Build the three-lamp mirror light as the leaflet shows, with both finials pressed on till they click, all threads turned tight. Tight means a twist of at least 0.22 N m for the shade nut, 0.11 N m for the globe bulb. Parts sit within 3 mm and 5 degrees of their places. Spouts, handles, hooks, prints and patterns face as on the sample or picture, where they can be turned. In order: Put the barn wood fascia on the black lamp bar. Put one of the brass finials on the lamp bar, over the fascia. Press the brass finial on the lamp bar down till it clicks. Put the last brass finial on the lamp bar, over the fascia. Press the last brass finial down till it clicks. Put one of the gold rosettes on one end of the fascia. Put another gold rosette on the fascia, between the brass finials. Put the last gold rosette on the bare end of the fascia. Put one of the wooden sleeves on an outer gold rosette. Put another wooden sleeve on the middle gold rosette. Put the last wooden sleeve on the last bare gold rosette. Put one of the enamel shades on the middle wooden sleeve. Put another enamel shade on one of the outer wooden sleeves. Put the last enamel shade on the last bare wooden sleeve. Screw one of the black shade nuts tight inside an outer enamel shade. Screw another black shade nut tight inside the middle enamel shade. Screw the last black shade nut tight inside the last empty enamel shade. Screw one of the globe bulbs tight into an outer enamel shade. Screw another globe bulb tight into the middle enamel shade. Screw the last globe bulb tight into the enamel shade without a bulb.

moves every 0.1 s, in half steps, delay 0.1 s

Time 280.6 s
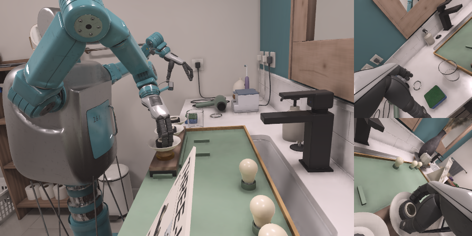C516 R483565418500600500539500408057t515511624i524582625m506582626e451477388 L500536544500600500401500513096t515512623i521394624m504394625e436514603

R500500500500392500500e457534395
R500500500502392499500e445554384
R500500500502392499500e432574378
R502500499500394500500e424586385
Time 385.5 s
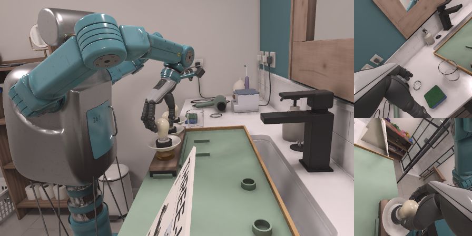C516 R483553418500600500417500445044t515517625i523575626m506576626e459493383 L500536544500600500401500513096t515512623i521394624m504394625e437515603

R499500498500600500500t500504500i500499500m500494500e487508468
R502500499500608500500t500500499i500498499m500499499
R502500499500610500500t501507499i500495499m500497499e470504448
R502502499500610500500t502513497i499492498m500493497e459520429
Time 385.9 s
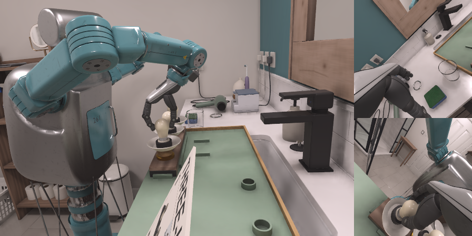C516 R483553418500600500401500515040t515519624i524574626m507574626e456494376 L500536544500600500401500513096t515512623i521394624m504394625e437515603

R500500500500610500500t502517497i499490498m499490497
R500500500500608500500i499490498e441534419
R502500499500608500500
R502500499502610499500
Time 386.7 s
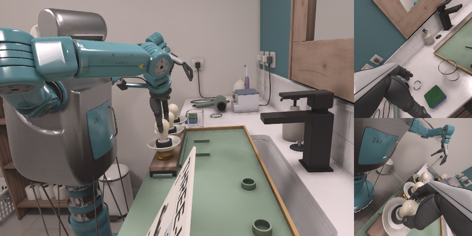C516 R483554418499600499520501598037t515520624i524572625m506572625e429499349 L500536544500600500401500513096t515512623i521394624m504394625e437515603

R500498500502582499500e454460498
R500500500501576502500e470464504
R500500500500576500500e484478505
R500500500500576500500e501498502
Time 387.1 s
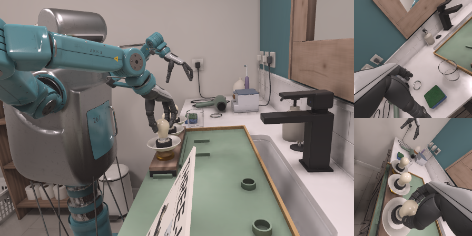C516 R483554418500600500572500569037t515520624i524572625m506572625e419492348 L500536544500600500401500513096t515512623i521394624m504394625e437515603

R500500500500578500500e521510504
R500500500500588500500e542510512
R500500500500598500500e561492530
R501500502502606499500
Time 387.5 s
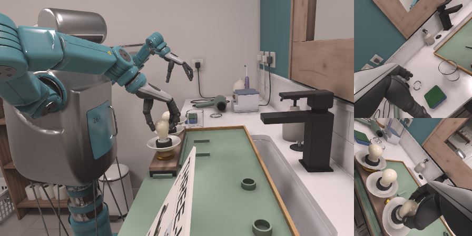C516 R483554418499600500599501515037t515520624i524572625m506572625e423493349 L500536544500600500401500513096t515512623i521394624m504394625e437515603

R503500501502608499500
R503500501500610500500e575446595
R502500499500612500500
R500500500500612500500e556462599
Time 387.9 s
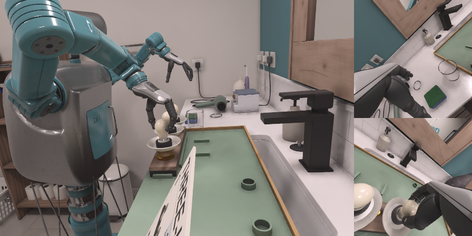C516 R483554418500600500581500441037t515520624i524572625m506571625e439484364 L500536544500600500401500513096t515512623i521394624m504394625e437515603

R500500500500610500500e545470592
R503500501498612501500
R503500501499610503500e534498563
R502500499500606500500e519488557
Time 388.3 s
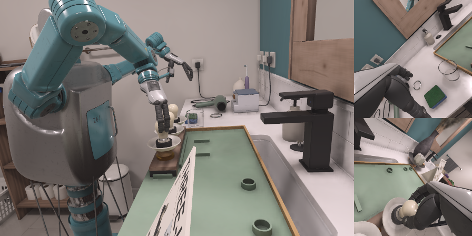C516 R483554418500600500513500401037t514520624i524572625m506572625e449479382 L500536544500600500401500513096t515512623i521394624m504394625e437515603

R500500500500600500500e504474561
R500500500500588500500e490456579
R502500499500576500500e481452587
R503498501502550499500e485468563
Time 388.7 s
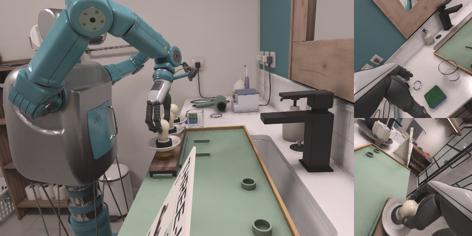C516 R483554418499600500447499415037t515520624i524572625m506571625e451474396 L500536544500600500401500513096t515512623i521394624m504394625e437515603

R503498501502520499500
hold
hold
R502498499500496500500t502516497m501493498
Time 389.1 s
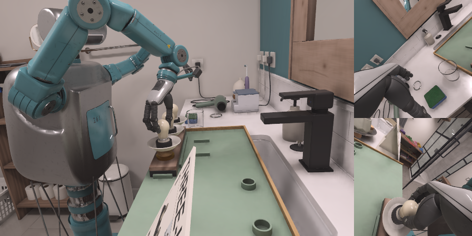C516 R483554418500600500434500425037t514520624i524572625m506572625e449470404 L500536544500600500401500513096t515512623i521394624m504394625e437515603

R502498499500490500500t501507499i499496499m500497499e501502490
R502500499500478500500t500499500i500501500m499500500e503506482
R502500499500468500500t500499500i500501500m499501500e502508473
R500500500500450500500t500498500i500501500m500502500e503514458
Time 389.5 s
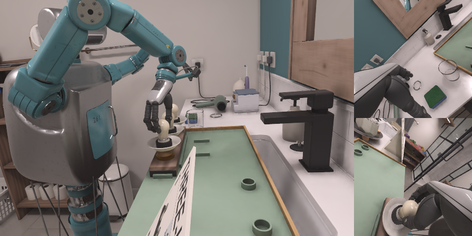C516 R483554418500600500443500418039t514519624i524573625m505573625e449470403 L500536544500600500401500513096t515512623i521394624m504394625e437515603

R500500500500430500500t500498500i500502500m501502500e498512454
R500500500500412500500t500496500i500504500m500504500
R500500500500400500500t500495500i500506500m500506500
R499500503502396499500t501497500m500505500e476504435
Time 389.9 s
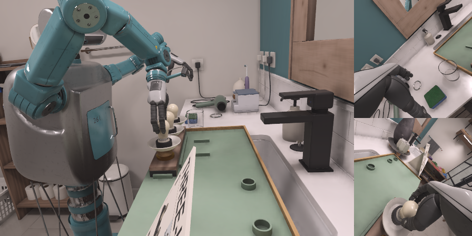C516 R483554418500600500494500400046t514515624i524576625m506576626e448471394 L500536544500600500401500513096t515512623i521394624m504394625e437515603

R500500500502394499500m501503500e478526410
R502500499500394500500e472534402
R502500499500394500500
R500498500502394499500
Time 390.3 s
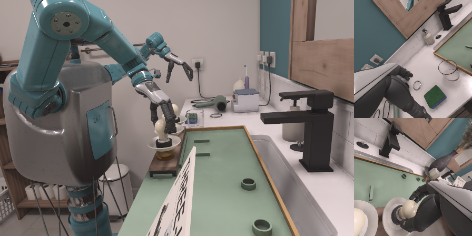C516 R483554418499600500567500425052t515513624i524580625m506580626e443475378 L500536544500600500401500513096t515512623i521394624m504394625e437515603

R498500501502394499500
R500500500500394500500e437576398
R502500499500394500500
R501500497499400498500
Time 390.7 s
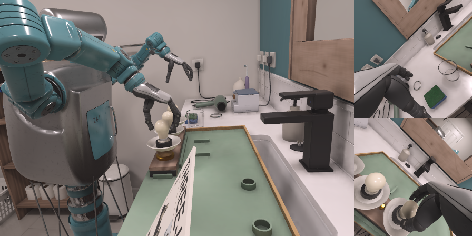C516 R483554418499600500600501494052t515513624i524580625m506580626e431487356 L500536544500600500401500513096t515512623i521394624m504394625e437515603

R501500497499406498500
R500500500500412500500e469534472
R502500499500414500500
R502500499500412500500e513548490
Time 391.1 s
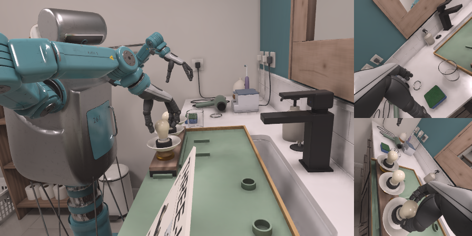C516 R483554418500600500581500558052t515513624i524580625m506580626e421499346 L500536544500600500401500513096t515512623i521394624m504394625e437515603

R502502499500408500500e531564493
R499502498500404500500
R500500500500398500500
R499500503500394500500
